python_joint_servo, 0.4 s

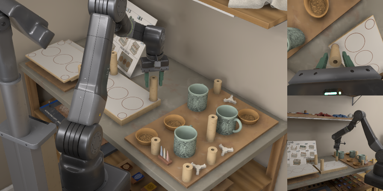R joints -7 42 81 1 57 -32, 592 5 112, 0 1 -100, -63 77 1, 47. Torso joints 498. Base. Camera -771 -671 1142, 72 38 -58, 47 -88 1
arm.servo_j([-0.129, 0.729, 1.408, 0.010, 1.000, -0.563])
arm.gripper.move(0.047)
torso.move(0.498)
base.move(0.000, 0.000, 0.000)

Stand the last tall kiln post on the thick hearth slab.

arm.servo_j([-0.126, 0.673, 1.380, 0.009, 1.084, -0.565])
